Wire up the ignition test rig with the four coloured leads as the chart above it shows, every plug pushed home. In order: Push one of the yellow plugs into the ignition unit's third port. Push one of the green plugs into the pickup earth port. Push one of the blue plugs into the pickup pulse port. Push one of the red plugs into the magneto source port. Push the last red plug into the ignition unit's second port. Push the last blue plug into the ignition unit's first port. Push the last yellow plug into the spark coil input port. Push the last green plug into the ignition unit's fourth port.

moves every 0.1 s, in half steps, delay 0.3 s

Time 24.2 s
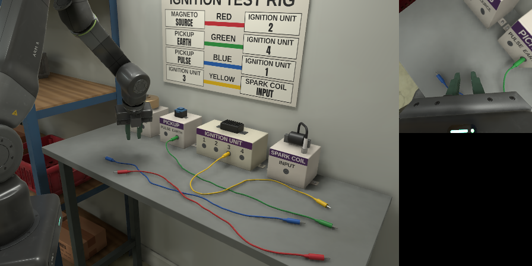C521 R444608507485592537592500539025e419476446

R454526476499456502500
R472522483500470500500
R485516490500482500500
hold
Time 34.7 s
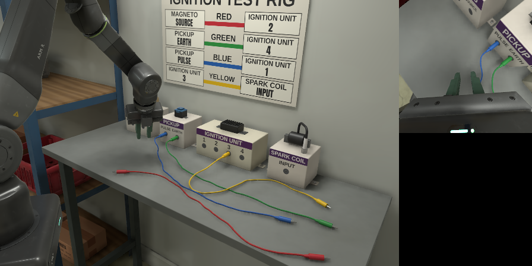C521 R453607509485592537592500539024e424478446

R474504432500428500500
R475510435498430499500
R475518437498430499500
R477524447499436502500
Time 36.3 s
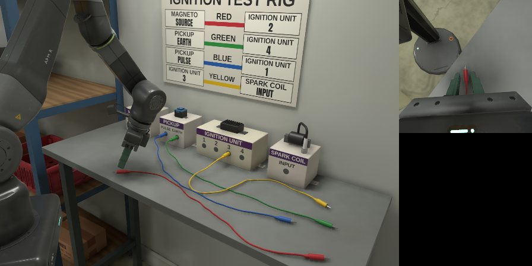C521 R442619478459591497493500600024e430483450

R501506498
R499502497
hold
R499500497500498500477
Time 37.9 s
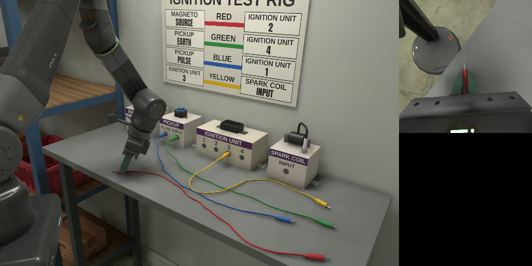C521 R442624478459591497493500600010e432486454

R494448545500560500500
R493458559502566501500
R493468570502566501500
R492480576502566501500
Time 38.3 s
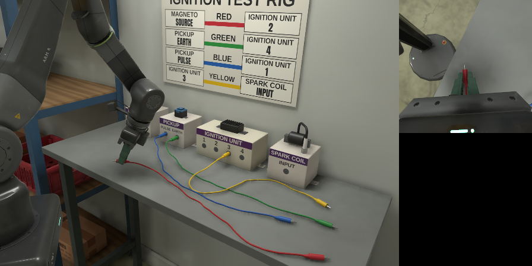C521 R441615482460592507518500598010e429480447

R492488578502568501500
R491494580500568500500
R491494580500568500500
R491498580502568501500
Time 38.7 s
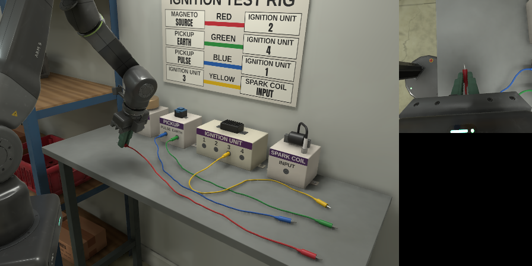C521 R440608496468591525562500578010e423476444

R492500578502568501500
R493502574500564500500
R495502571501562498500
R496506567503558499500
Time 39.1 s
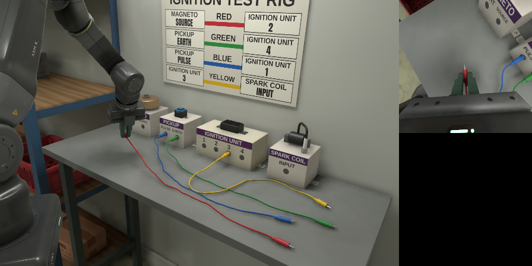C521 R438607514484591537592500538010e416477449

R497510563502556501500
R501514560502556501500
R503520559502556501500
R507524554502552501500
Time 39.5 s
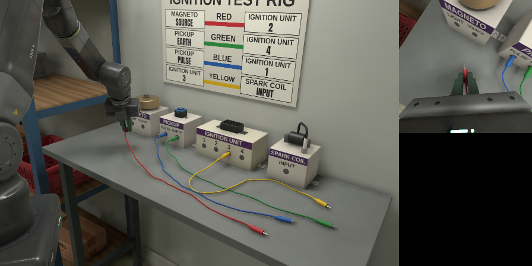C521 R437608530503591540600500494010e408481457

R512522541503544499500
R513516528501534498500
R511510517500522500500
R507504509
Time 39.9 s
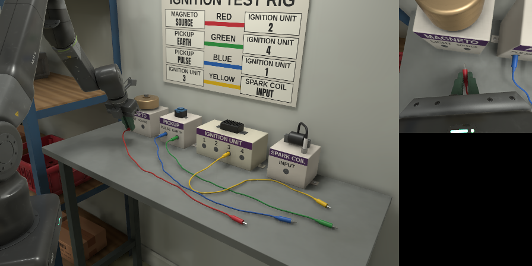C521 R437613543518591536589500455010e404489467

R504500501502504501500
hold
hold
hold
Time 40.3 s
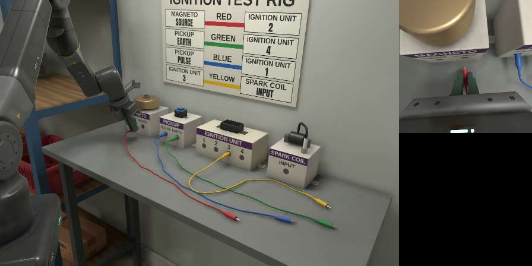C521 R439616548525591533581500441010e404493472

R502498501
R505496504
R509498505
R508498507
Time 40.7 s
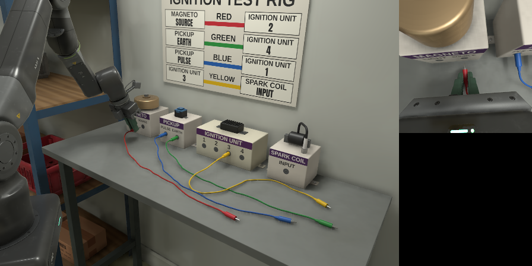C521 R440616548525591533580500440010e404493472

R507498509
R507498509
R506498507
R505498504
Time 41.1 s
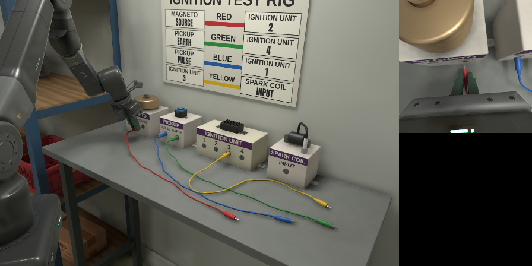C521 R441616550525591533580500440010e405494472

hold
hold
R506496507
R509496510
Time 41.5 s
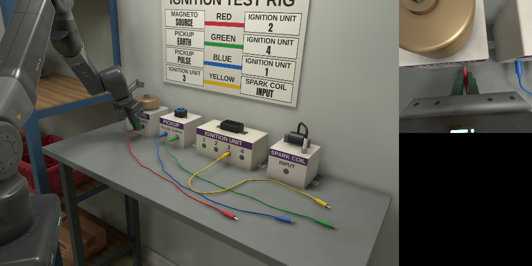C521 R442616551524591533580500440010e405495473

R510496512503500497500
R511496515
R513496516
R516496521505500498500
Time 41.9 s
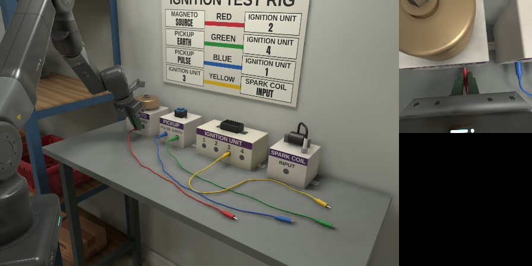C521 R443616552524591532580500440010e406496474

R517496523
R519496524
R517496523508500497500
R514496518
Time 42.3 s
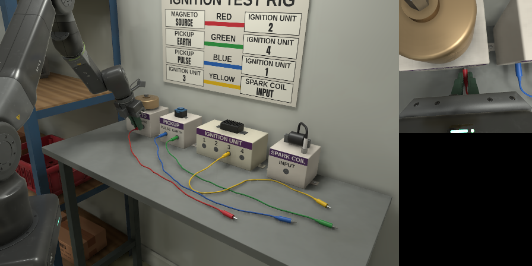C521 R443616552525592532580499440010e406496474

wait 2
R511496515
R508496512505500498500
R506496507
R503496503503500499500
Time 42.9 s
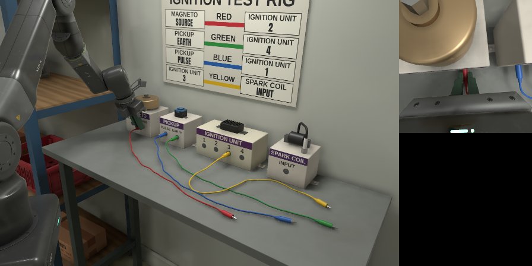C521 R444616553525591532580500440010e406497475

R500496500
R499498497
R500498496
hold
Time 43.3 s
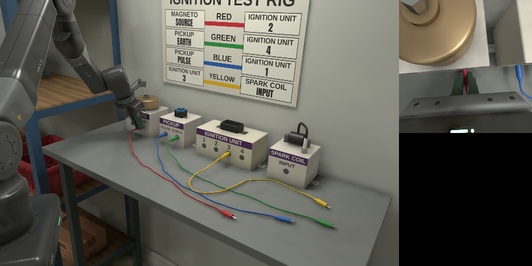C521 R444616553525591532580500440010e406496474

R500498496500500500500
hold
hold
R498498495500500500514
hold
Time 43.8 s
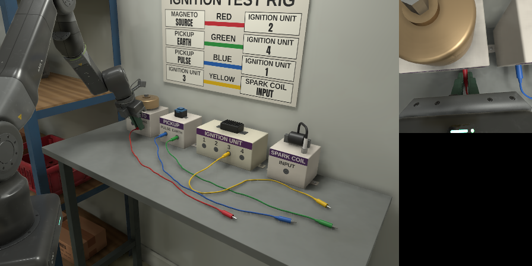C521 R444616553525591533580500440010e406496474

hold
hold
R498498499
R500498500
hold
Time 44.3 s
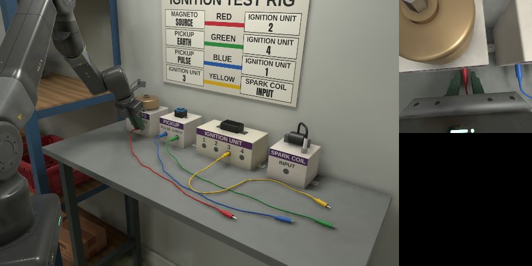C521 R444616553525591533580500440024e406496474

hold
hold
R496492494500502500500
R492484486500504500500
R487474473500510500500
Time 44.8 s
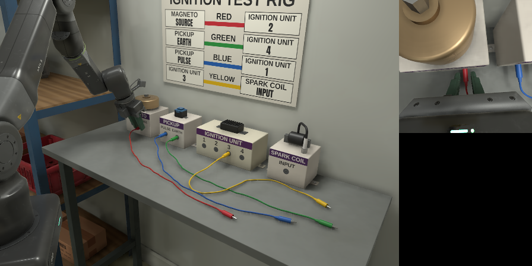C521 R444616553525591533580500440024e406496474

R483470455500516500500
R491470434500522500500
R505476419500528500500
R524484409500532500500
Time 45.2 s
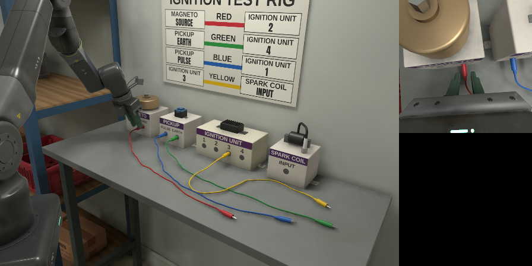C521 R442612549527591532577500436024e405493471

R541492404500534500500
R554496403500534500500
R560498403500532500500
R561498406499532502500
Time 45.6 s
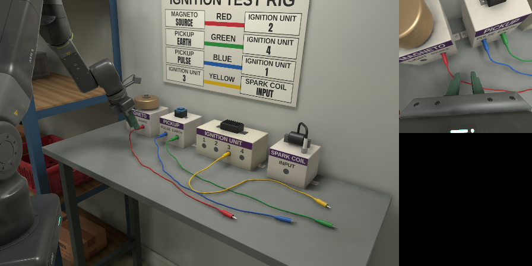C521 R444608531533591525561500421024e404485463

R561498406499534502500
R563498406498534499500
R563500406498534499500
R563500408500532500500
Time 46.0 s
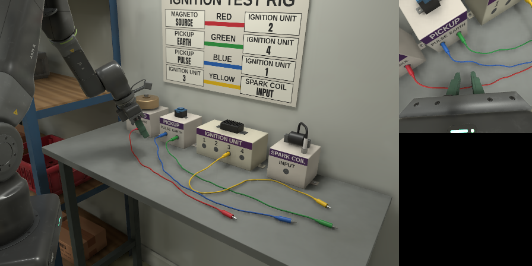C521 R457607511537591517540501408024e410480455

R564498409500532500500
R565498407498534499500
R565498407498534499500
R564498409501532498500
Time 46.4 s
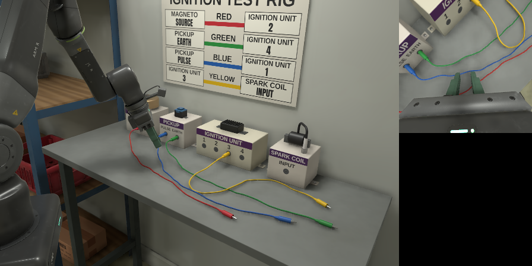C521 R471607491540591507516500401024e417477449

R564500409501532498500
R564500409500534500500
R564500409500534500500
R564500409498532499500
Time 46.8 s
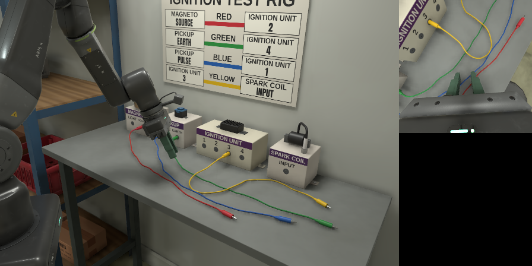C521 R485607472541591497492500400024e426476442

R564502409498532499500
R564504409500534500500
R564504409501534498500
R561510412499532497500
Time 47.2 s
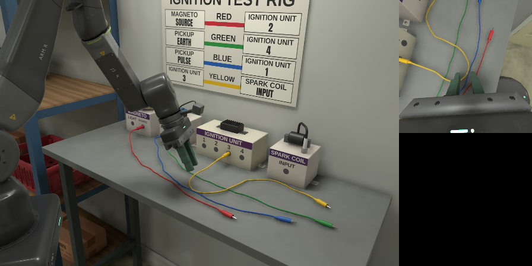C521 R499608452538591487468500405024e435477436

R556516419498530499500
R544520433500526500500
R534522451500520500500
R520520469498514499500
